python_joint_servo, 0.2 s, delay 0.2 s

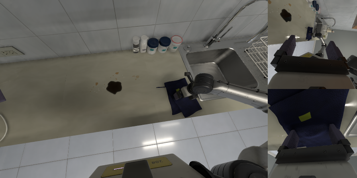R joints 64 78 -84 132 73 -79 49, 343 -349 881, 0 0 -100, 11 -99 0, 94. L joints 65 92 -21 136 127 -58 70, 323 277 1276, 49 -71 -50, 2 -57 82, 94. Torso joints 309. Base. Camera 215 -8 1432, 36 -5 -93, -14 -99 0
right.servo_j([1.122, 1.364, -1.469, 2.312, 1.270, -1.386, 0.862])
right.gripper.move(0.094)
left.servo_j([1.137, 1.602, -0.372, 2.373, 2.210, -1.020, 1.225])
left.gripper.move(0.094)
torso.move(0.309)
base.move(0.000, 0.000, 0.000)

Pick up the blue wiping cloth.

right.servo_j([1.083, 1.348, -1.489, 2.289, 1.223, -1.348, 0.866])
left.servo_j([1.137, 1.604, -0.372, 2.372, 2.214, -1.021, 1.222])
